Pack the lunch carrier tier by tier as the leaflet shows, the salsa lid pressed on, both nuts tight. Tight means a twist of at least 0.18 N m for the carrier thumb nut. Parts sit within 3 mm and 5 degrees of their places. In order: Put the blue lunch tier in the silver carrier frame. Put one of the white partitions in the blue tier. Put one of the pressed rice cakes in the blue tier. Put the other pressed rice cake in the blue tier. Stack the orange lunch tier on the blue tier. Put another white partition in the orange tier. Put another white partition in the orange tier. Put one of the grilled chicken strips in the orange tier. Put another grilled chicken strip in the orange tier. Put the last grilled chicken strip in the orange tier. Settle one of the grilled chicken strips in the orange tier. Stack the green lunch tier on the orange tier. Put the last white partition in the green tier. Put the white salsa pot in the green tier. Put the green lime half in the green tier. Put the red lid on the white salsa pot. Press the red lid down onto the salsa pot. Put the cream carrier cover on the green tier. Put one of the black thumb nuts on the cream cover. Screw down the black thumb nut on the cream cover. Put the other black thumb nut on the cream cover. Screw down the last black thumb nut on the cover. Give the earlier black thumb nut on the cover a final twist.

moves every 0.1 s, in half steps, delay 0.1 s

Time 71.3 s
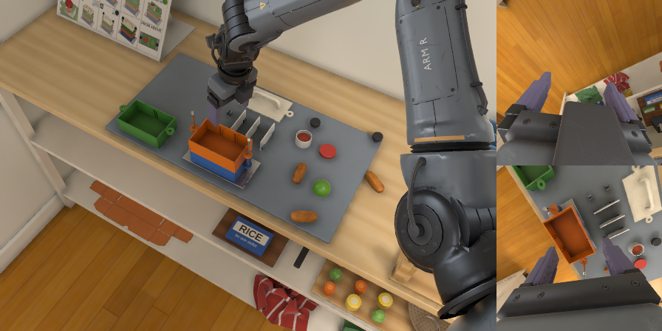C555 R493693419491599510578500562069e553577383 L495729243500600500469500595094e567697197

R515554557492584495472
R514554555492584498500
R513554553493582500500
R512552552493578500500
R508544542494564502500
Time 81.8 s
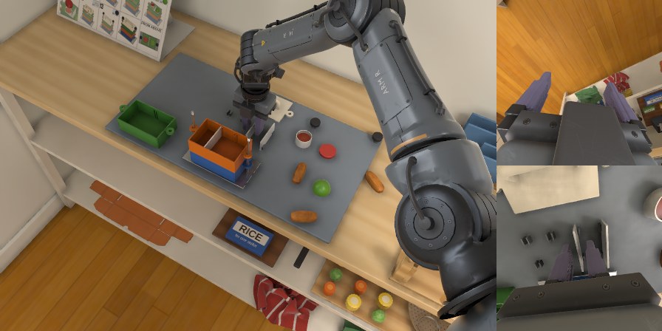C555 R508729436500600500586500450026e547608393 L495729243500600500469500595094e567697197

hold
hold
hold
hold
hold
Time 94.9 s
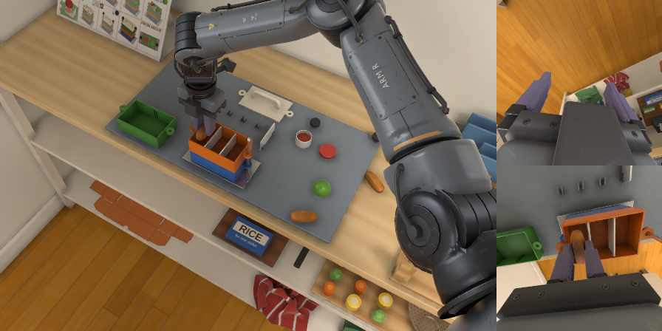C555 R479709419501600500586500449022e538602390 L495729243500600500469500595094e567697197

R500510500501500497505
hold
hold
hold
hold
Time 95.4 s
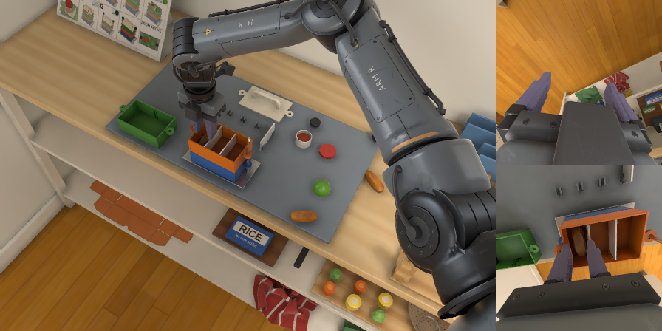C555 R479711419503600500586498450027e537605390 L495729243500600500469500595094e567697197

hold
hold
R500480500
R500456500
R500432500
R503416498500502500500
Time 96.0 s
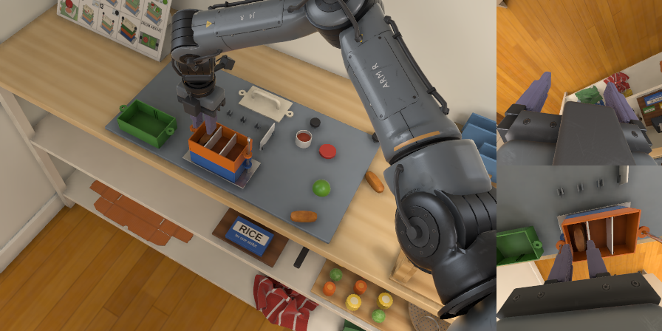C555 R479705419502600500586498450027e538602389 L495729243500600500469500595094e567697197

R516420488500508500500
R531436475498516501511
R553468461498526501500
R567498450500536500500
R580516439500542500500
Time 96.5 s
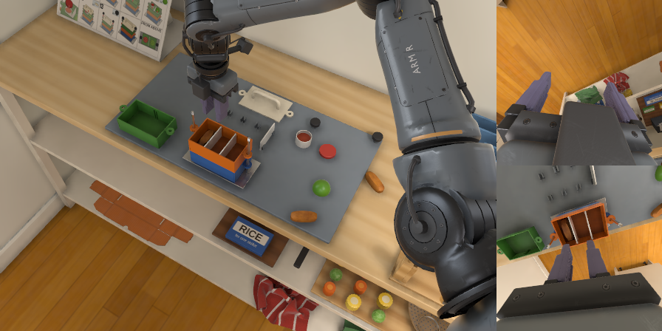C555 R488689412501600500577499437029e549588388 L495729243500600500469500595094e567697197

R585522433498546501500
R590524430498546501500
R590524430498548501500
R590524430498548501500
R590524430500548500500
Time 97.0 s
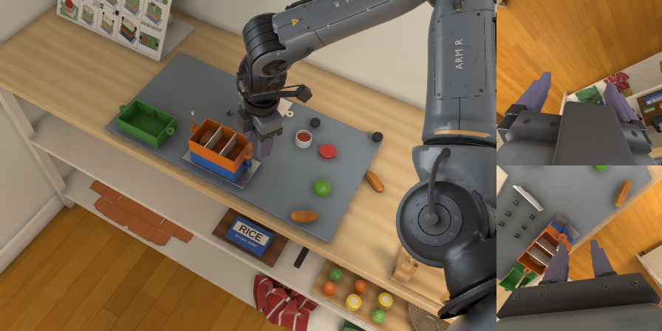C555 R512695393500600500542500409038e571583387 L495729243500600500469500595094e567697197

R587524432500546500500
R582526435498544501500
R570542446498538501500e542512495
R556560457500528500500e517528508
R531574475499516498500e488540522
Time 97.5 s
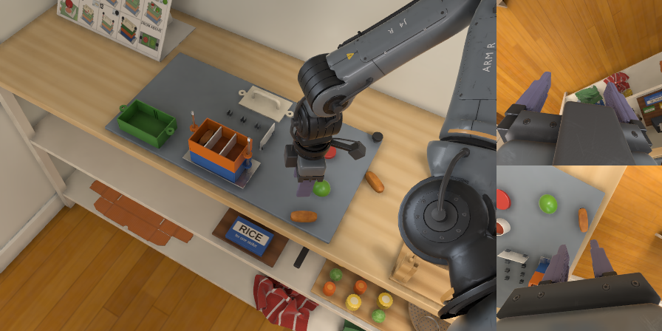C555 R535705375499600500502500400038e588582383 L495729243500600500469500595094e567697197

R512578490499508498500
R504564500
R501542502
R500520500
hold
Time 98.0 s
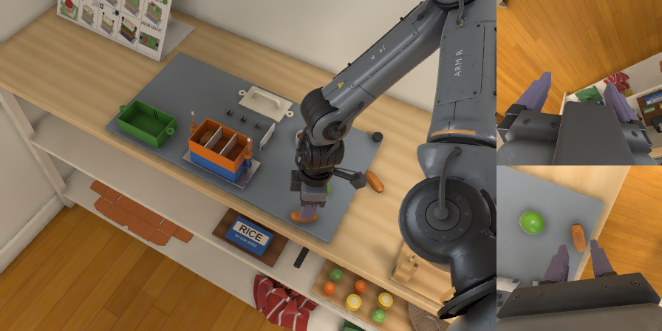C555 R538721373500600500496500400038e582592389 L495729243500600500469500595094e567697197

hold
R503520501500498500500
R503540501
R500544500500498500500
R498538501
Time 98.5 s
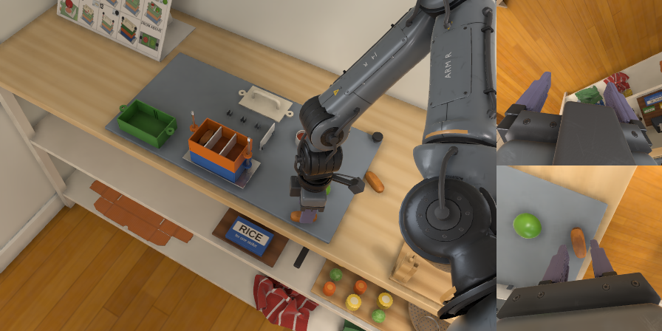C555 R538727373500600500498500400038e578595390 L495729243500600500469500595094e567697197

R499522503
R501506502
hold
R500500500501500502480
hold
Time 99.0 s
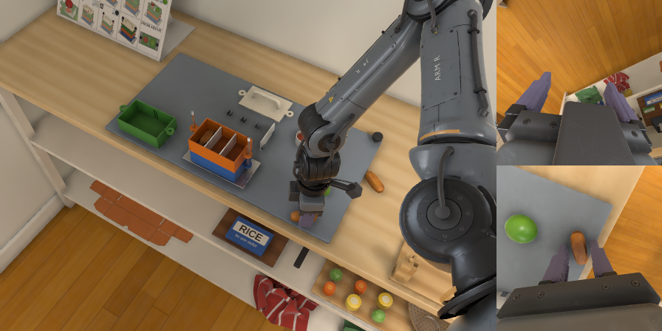C555 R538731373500600500498500400038e575599392 L495729243500600500469500595094e567697197

hold
hold
hold
hold
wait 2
R500478500e520490494
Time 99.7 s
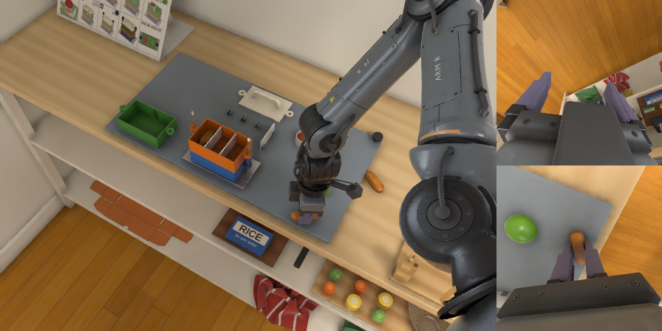C555 R538731373499600500498500400022e575599392 L495729243500600500469500595094e567697197

R500454500499500498500
R500430500
R497410502500498500500
R483408514500488500500e540448470
R467416526500478500500e521460477
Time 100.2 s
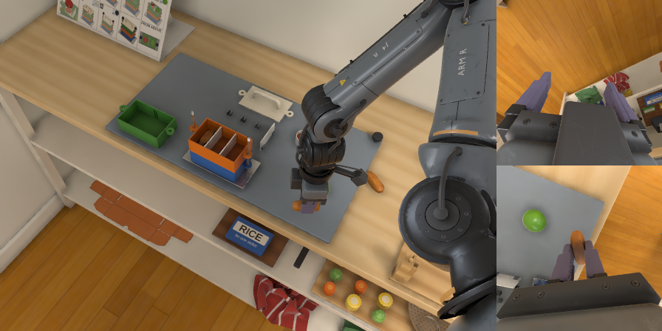C555 R538716374500600500499500400022e584589387 L495729243500600500469500595094e567697197

R447432543500468500500e494474490
R430448557500458500500e471488502
R418458565500452500500
R415460567500448500500
R413458568500446500500
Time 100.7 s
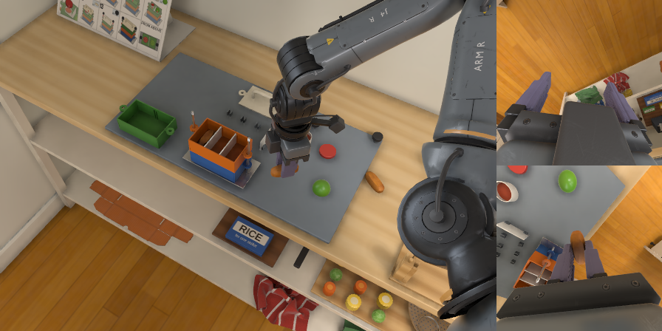C555 R522698386500600500532500405022e581583385 L495729243500600500469500595094e567697197

R413458568502448499500
R416460568502450499500
R419464566501450502500
R426484559501454502500
R439508549500462500500
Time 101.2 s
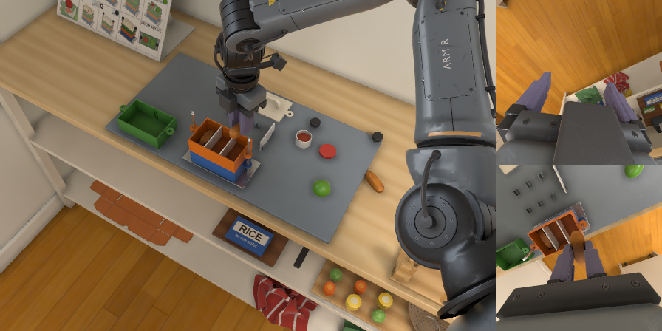C555 R498687405500600500574500433022e562583387 L495729243500600500469500595094e567697197

R458540531500474500500
R479564516503488501500
R493570504503496501500
R501562502
R500550500
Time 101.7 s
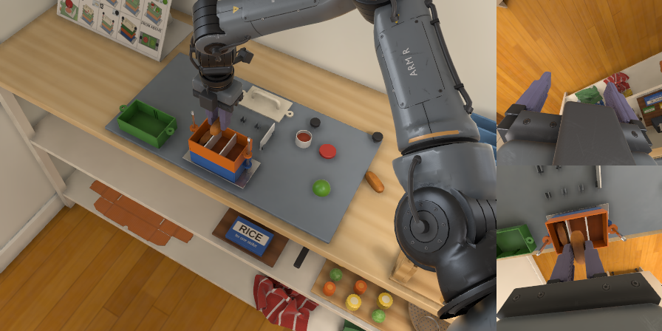C555 R488698413501600500586499450022e549592389 L495729243500600500469500595094e567697197

R500540500
R500522500
hold
hold
R500510500
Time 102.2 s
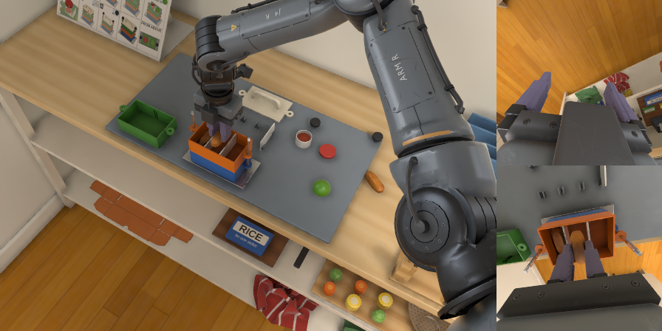C555 R488707413500600500586500450022e547596390 L495729243500600500469500595094e567697197

R500520500
R503524501501500497500
R501520502501500497510
R498510501500500500505
R500504500500500500500
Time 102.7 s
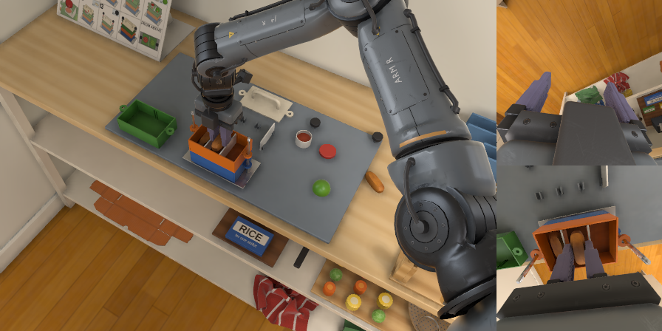C555 R488712413501600500586499450022e545599391 L495729243500600500469500595094e567697197

hold
hold
hold
hold
hold
